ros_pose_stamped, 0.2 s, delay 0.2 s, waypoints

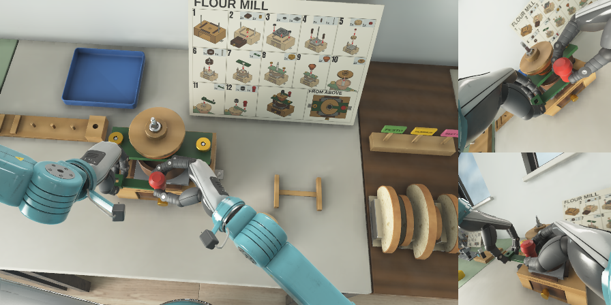R 371 6 196, 4 90 -44, 98 5 21, 18, tips 16 29 124, 24 64 126, 6 62 124. L 376 92 182, -3 -2 -100, -100 9 3, 19, tips 15 -28 124, 24 -62 126, 6 -62 125. Base. Camera 111 -128 918, 42 1 -91, 6 -100 2
right_pose: {position: {x: 0.3707, y: 0.0058, z: 0.1962}, orientation: {x: -0.543, y: -0.653, z: -0.422, w: 0.317}}
right_gripper: {position: 0.0185}
right_thumb: {thumb_x: 0.0155, thumb_y: 0.0293, thumb_z: 0.1240}
right_index: {index_x: 0.0238, index_y: 0.0639, index_z: 0.1256}
right_middle: {middle_x: 0.0059, middle_y: 0.0617, middle_z: 0.1241}
left_pose: {position: {x: 0.3764, y: 0.0923, z: 0.1824}, orientation: {x: 0.676, y: -0.736, z: -0.003, w: 0.020}}
left_gripper: {position: 0.0188}
left_thumb: {thumb_x: 0.0151, thumb_y: -0.0284, thumb_z: 0.1243}
left_index: {index_x: 0.0236, index_y: -0.0625, index_z: 0.1255}
left_middle: {middle_x: 0.0059, middle_y: -0.0620, middle_z: 0.1248}
base: {forward: 0.0000, left: 0.0000, turn_left: 0.000}

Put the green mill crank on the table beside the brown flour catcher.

right_pose: {position: {x: 0.3291, y: -0.0067, z: 0.1018}, orientation: {x: -0.557, y: -0.646, z: -0.420, w: 0.308}}
right_gripper: {position: 0.0040}
right_thumb: {thumb_x: 0.0174, thumb_y: 0.0466, thumb_z: 0.1183}
right_index: {index_x: 0.0218, index_y: 0.0538, index_z: 0.1225}
right_middle: {middle_x: 0.0060, middle_y: 0.0567, middle_z: 0.1231}
left_pose: {position: {x: 0.3366, y: 0.0791, z: 0.0858}, orientation: {x: 0.664, y: -0.747, z: -0.001, w: 0.030}}
left_gripper: {position: 0.0041}
left_thumb: {thumb_x: 0.0172, thumb_y: -0.0465, thumb_z: 0.1188}
left_index: {index_x: 0.0220, index_y: -0.0519, index_z: 0.1225}
left_middle: {middle_x: 0.0056, middle_y: -0.0535, middle_z: 0.1213}
base: {forward: 0.0002, left: -0.0001, turn_left: 0.000}
